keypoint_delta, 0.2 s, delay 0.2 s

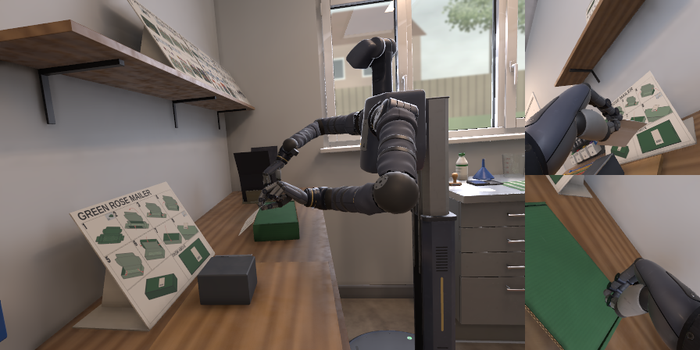R 31 252 1413, 1 100 0, -96 0 -27, 0, tips 14 42 123, 22 51 125, 4 49 125, -13 51 122, -28 53 109. L -16 217 956, -87 47 -15, 47 88 4, 0, tips 15 -41 124, 24 -50 126, 7 -54 125, -10 -42 56, -22 -42 51. Base. Camera 393, -1 13 99, 100 8 0

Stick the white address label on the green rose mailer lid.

R500500500t501501500i500499500m500500500r500500500l500500500 L530491548504507560503508565t502488496i498507497m499506497r500500501l500500500
